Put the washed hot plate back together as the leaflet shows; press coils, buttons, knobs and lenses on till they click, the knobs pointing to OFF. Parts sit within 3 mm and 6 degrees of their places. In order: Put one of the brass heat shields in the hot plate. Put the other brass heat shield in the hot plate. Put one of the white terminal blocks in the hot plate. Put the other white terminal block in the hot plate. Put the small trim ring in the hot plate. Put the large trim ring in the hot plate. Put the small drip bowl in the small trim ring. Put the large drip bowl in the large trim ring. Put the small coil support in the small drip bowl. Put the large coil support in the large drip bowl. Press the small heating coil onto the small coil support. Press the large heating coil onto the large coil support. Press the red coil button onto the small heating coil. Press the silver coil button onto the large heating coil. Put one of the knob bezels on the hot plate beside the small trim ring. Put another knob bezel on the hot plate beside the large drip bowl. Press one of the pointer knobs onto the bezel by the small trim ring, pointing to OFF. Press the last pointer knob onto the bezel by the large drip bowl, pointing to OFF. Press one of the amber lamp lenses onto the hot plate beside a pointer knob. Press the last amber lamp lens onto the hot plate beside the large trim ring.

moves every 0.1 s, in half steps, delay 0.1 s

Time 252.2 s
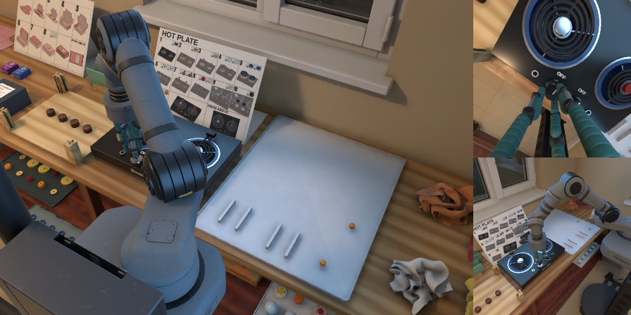C545 R423718479500600501563500577030e443604440

R502502502500498500500
R502506502
R502508502500498500500
R502510500
R500510500
R500510500
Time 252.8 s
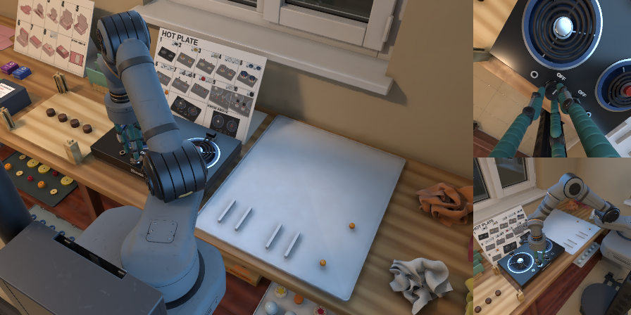C545 R423720480500600500562500578030e442605441

R500508500
R500508500
R500508500
R500508500
R500510500
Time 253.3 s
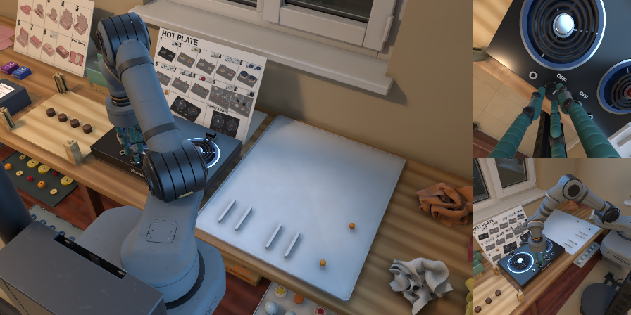C545 R423723480500600500562500578030e442607442

R500510500
hold
R500506500500500500500
R500500500
hold
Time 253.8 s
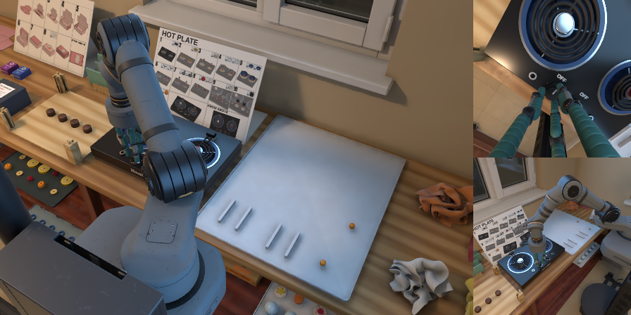C545 R423723480500600500562500578030e441607442

hold
hold
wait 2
R500500500500500500515
R500500500500500500512
hold
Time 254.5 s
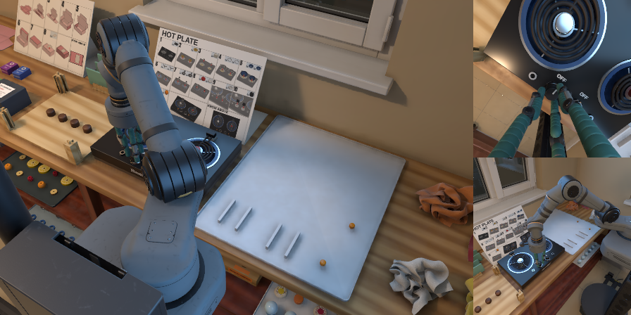C545 R423723480501600500562500578036e441607442

hold
hold
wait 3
R505480497500500500488
R514460491
R542456476500498500500
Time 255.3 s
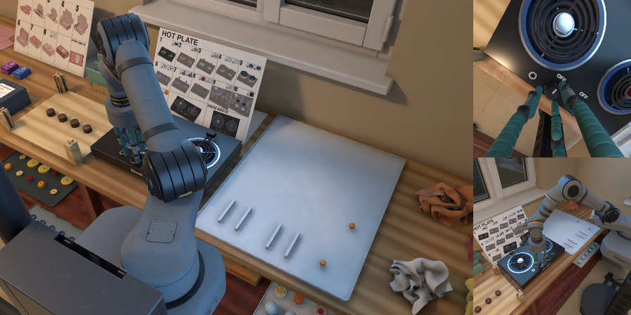C545 R424722480500600500562500578042e442606442

R572462460500496500500
R588472451
R593480448498496500500
R593486446498496500500
R595490444498496500500
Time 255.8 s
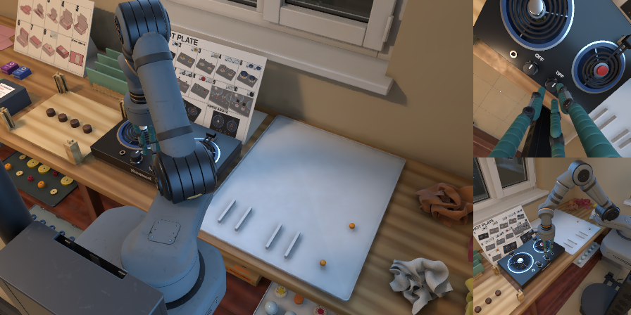C545 R444712467500600501560499580030e460592430

R595494444498496500500
R595496446498496500500
R595498446
R595500446498498500500
R595500444498496500500
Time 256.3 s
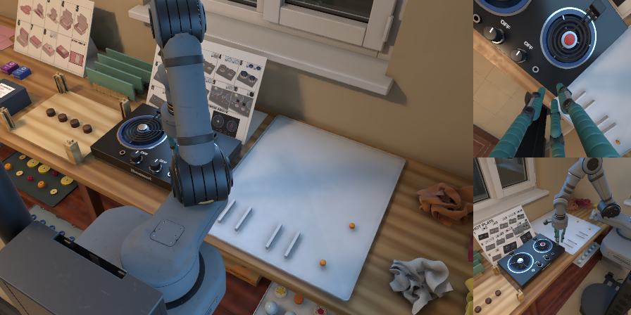C545 R468710454499600501557500582030e474587422

R595500446498496500500
R595500446498496498500e570494457
R595502444e576500450
R597502445500496500500e574502448
R595502446e572506448
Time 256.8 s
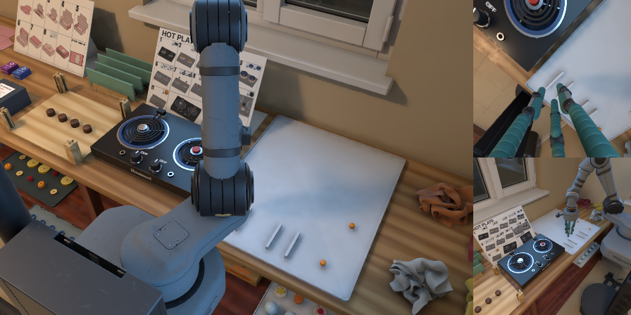C545 R496711437500600500554500584030e498584408

R593504448498496500500e569506445
R593504446
R593504446500498500500
R591506447500498500500
R574506458500498498500
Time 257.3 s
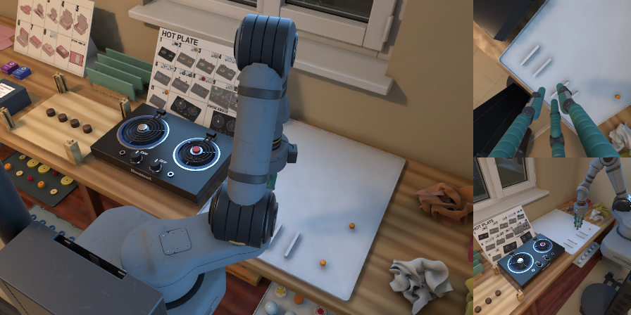C545 R519712424499600500552500586030e512585397

R553504470500498498500
R526500485
hold
hold
hold
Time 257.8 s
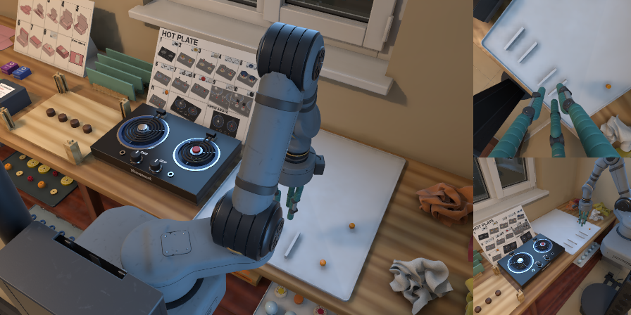C545 R531712416499600501550500586030e519586391

B500499500
B500491500
B500479500
B500472500
B500476500
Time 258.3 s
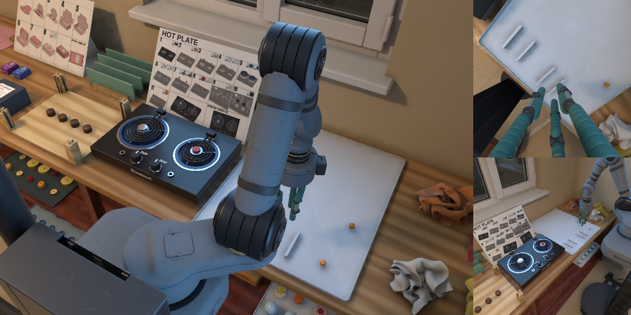C545 R535712414500600500550500586030e525586388

hold
hold
hold
hold
hold
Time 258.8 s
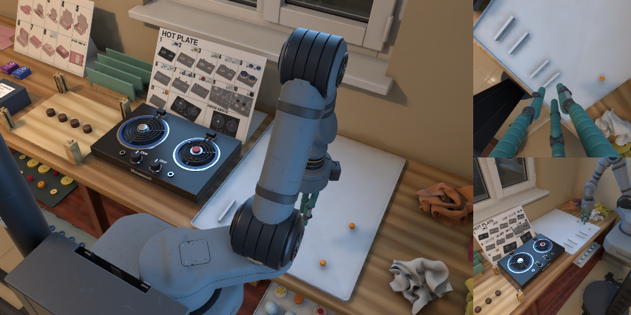C545 R539712412500600500550500586030e527586387

hold
hold
R506506489
R518518473
R533536460e536524493
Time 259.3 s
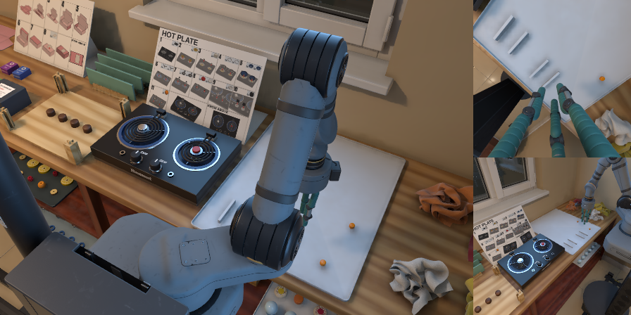C545 R541713410500600500550500586030e529587386

R542552454e550534496
R549560453e558542498
R548556457
R539544467
R530532476500500498500
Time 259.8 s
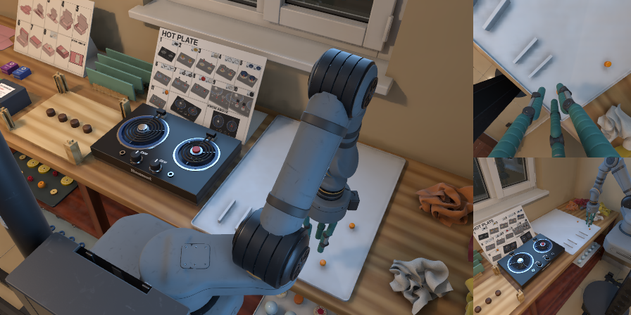C545 R552727398499600500550500586030e544597385

R519520486
R512514492
R507510495
R503506496
hold
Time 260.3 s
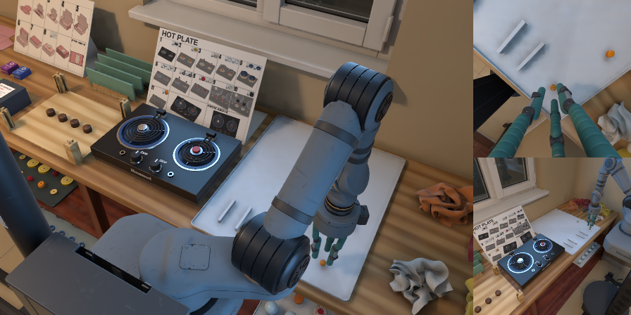C545 R556732395500600500550500586030e547601385

R500502500
hold
hold
hold
hold
R500510500e500510498
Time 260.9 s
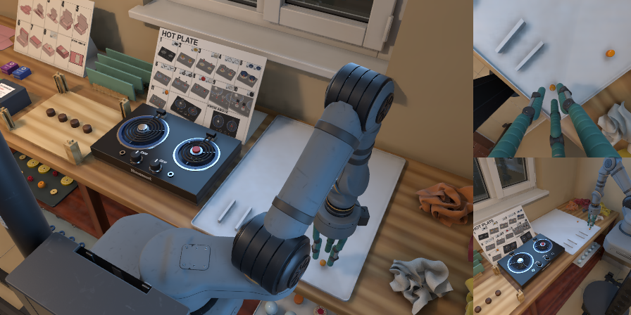C545 R556732395500600500550500586030e547601385

R502520500
R502522500498500500500
R502522502
R502522502
R500516500500500500477
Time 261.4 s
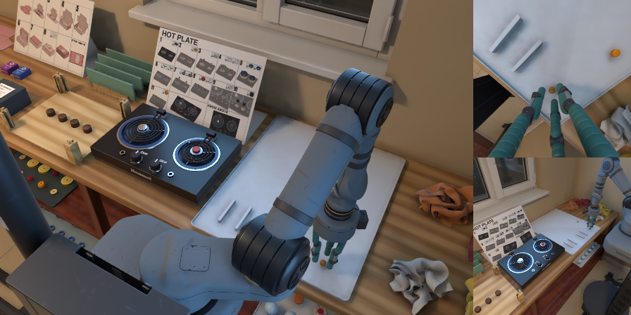C545 R556738395500600499550501586030e550606388

R500510498
R500506500
hold
R500500500
hold
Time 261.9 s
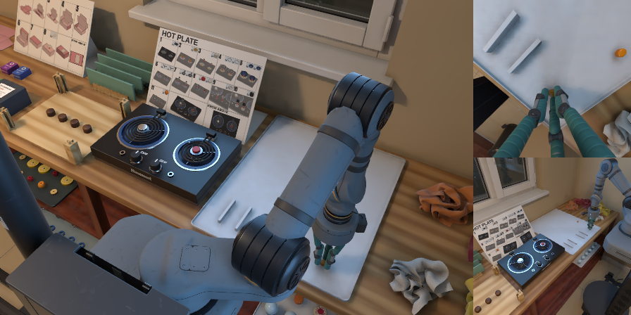C545 R556740395500600500550500586014e550607389

hold
R488486508500496500500
R472470517500492500500
R450462533500488500500e442468496
R429464545500484500500e427474507
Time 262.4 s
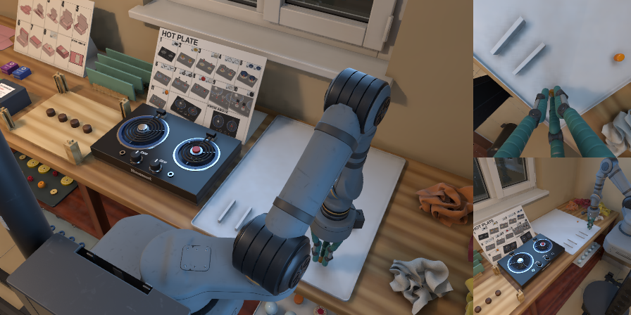C545 R553736398500600500547500588014e543603389

R416468552500482502500e427476526
R411474555500482502500e428478530
R411476557500482502500
R411476557500482502500
R411478557500480502500
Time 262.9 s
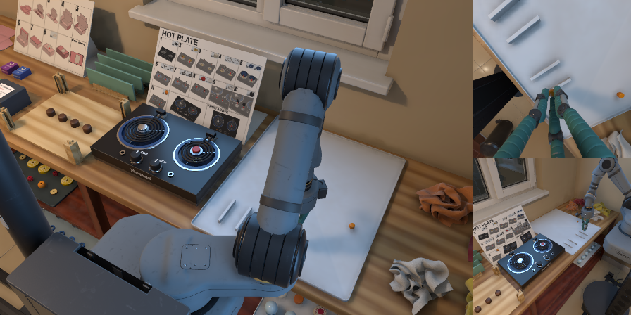C545 R530727412500600500531500595014e523597397

R411482557500480500500
R410484559500482500500
R409484557500482502500
R409484557502482502500
R411486555502482502500
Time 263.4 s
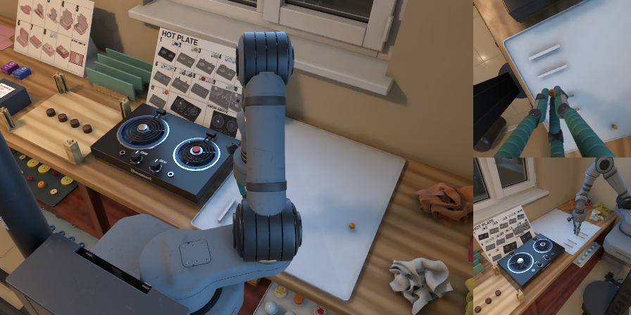C545 R506722428501600499514501599014e505595405

R411488557500482502500
R411488557500482500500
R410490559502480500500
R411492557502480502500
R411494557500482502500
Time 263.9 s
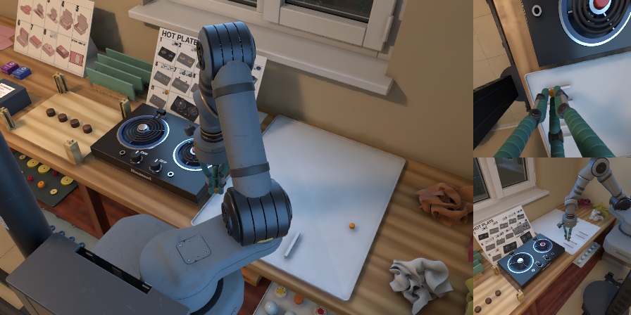C545 R481719444500600500496500600014e489597414

R412496557500482500500
R411500557502482500500
R415502554502482500500
R431506545502486500500
R450510533502490500500
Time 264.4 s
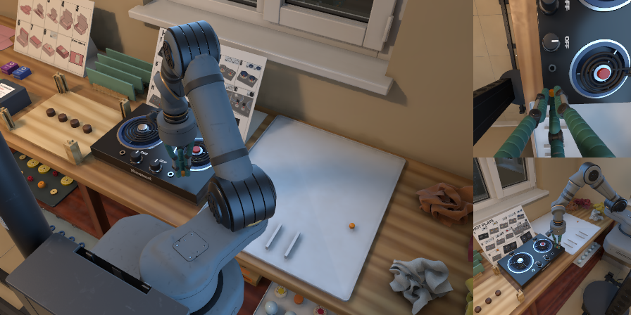C545 R458719459501600499480501598014e474603424

R469512520502492502500
R483510511
R491508504502498500500
R497508504
hold
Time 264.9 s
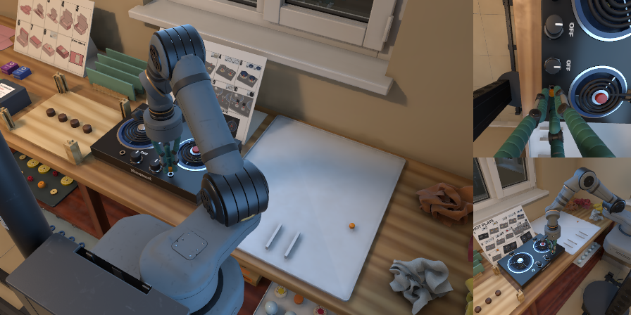C545 R451722463500600500475500597014e470606427

hold
hold
hold
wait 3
R498502500
R498506498
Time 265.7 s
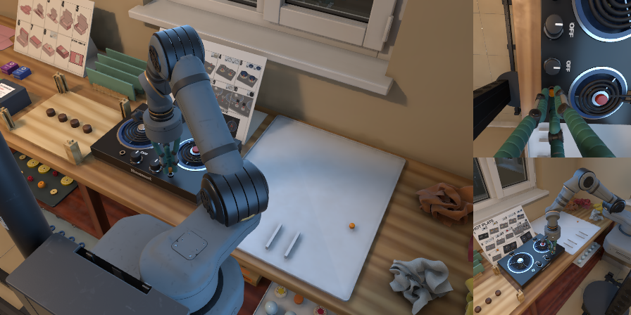C545 R452722463500600500475500597014e470606427

R498510500
R500510500
R500508500
R500508500
R500510500
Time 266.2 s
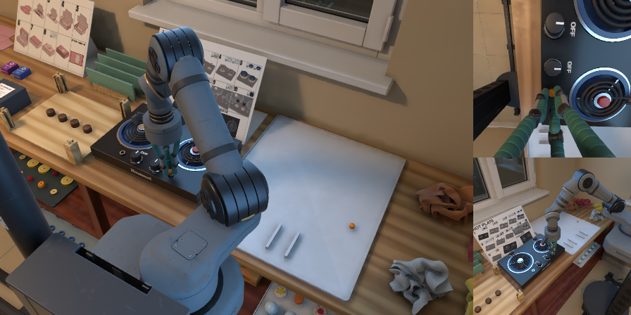C545 R451725463500600500475500597014e470607428

R500510500
R500508500
hold
R500500500
hold
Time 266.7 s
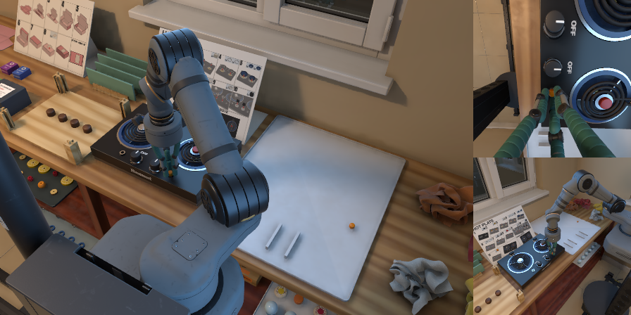C545 R451726463500600500475500597014e469608428

hold
hold
hold
hold
R500500500500500500514
R498500498500500500512
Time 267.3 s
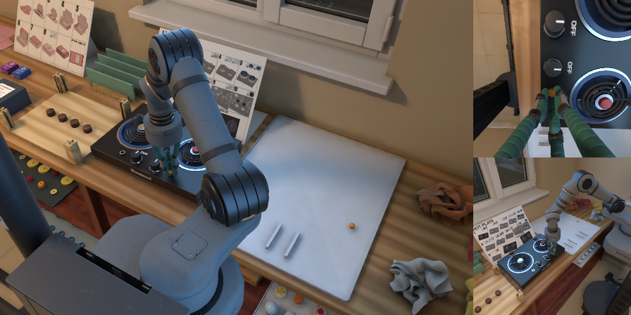C545 R451726463500600500475500597015e469608428

hold
R500500500
hold
hold
hold
R509482498500500500504
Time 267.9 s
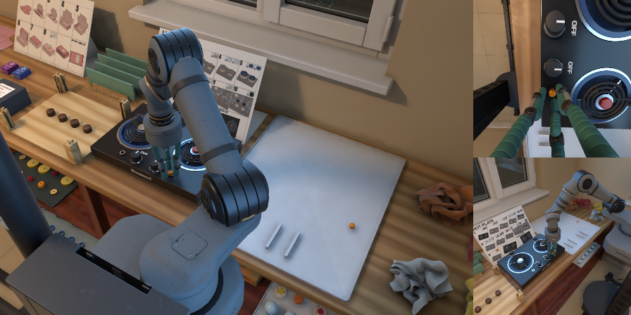C545 R451726463500600500475500597026e469608428

R524464493
R554460485
R581466476
R596476473
R600484472
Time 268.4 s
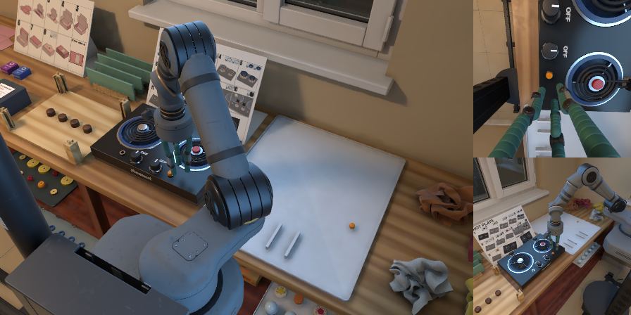C545 R464717459500600501475499597030e482599421

R604492471
R602498470
R604502471498500500500
R604504473
R604506471
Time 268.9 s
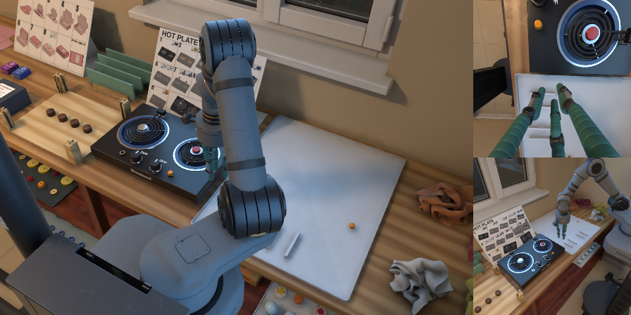C545 R492716451500600500475500597030e500596414

R604508471
R602508470
R602510470
R602512470
R602514470
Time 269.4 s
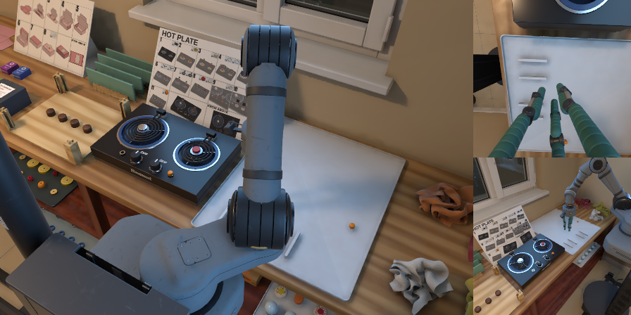C545 R520718443499600500475500597030e518596409

R604514473
R604516473
R602516472
R600518470
R602520470
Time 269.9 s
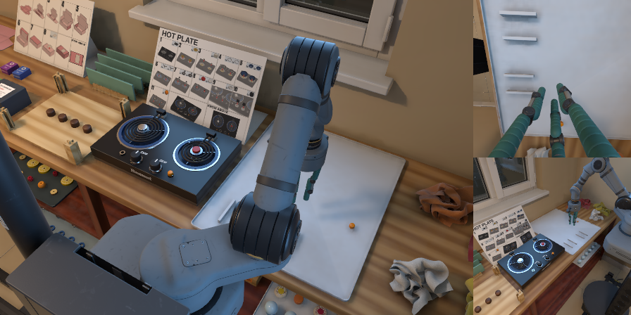C545 R545722436499600499475500597030e532600405

R600522472
R600524472
R596524473
R576522479e545534479
R554520485
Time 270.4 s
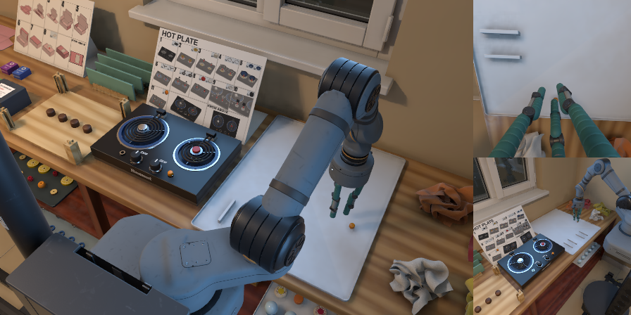C545 R572728427499600499475501597030e549608400

R535516491
R521512496
R511508498
R506506499
R502504498502500500500
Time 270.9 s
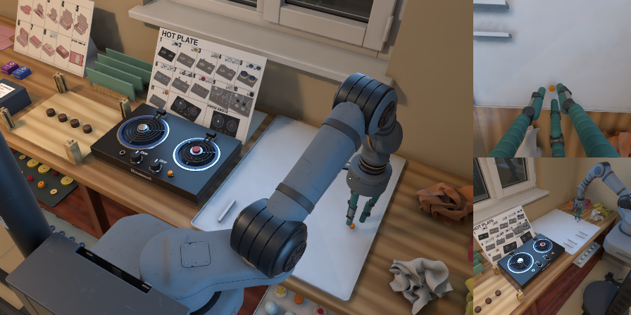C545 R582733425500600499475501597030e555614398

hold
R500500500
hold
hold
R500508500
R498518498
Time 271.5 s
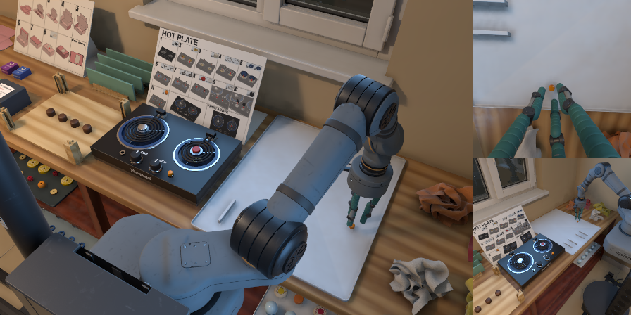C545 R582733425499600500474500597030e556615397

R498524498500500498500
R500522500
R500518500
R500516500500500500477
R500512500
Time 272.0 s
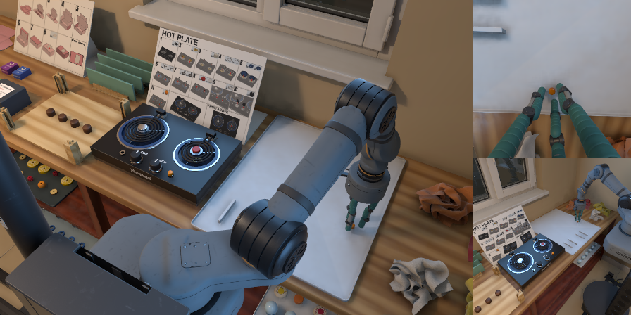C545 R582739425500600500474500597030e557618399

R500506500
hold
hold
hold
hold
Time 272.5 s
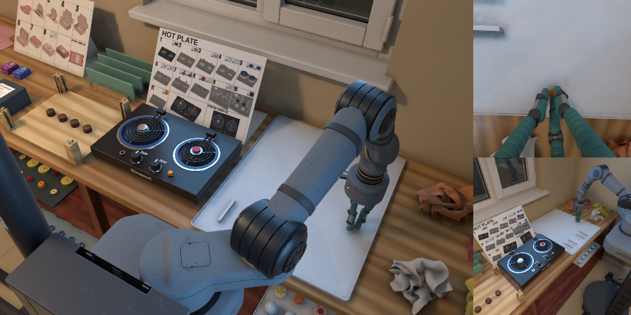C545 R582740424500600500475500597014e557619399

hold
hold
R487486505
R469470512
R443462521
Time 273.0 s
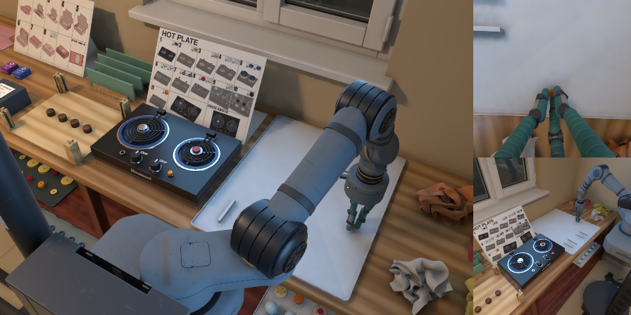C545 R580738425500600500475500597014e555615399

R421460526
R408464532
R403466535
R401468535498500502500
R401470533
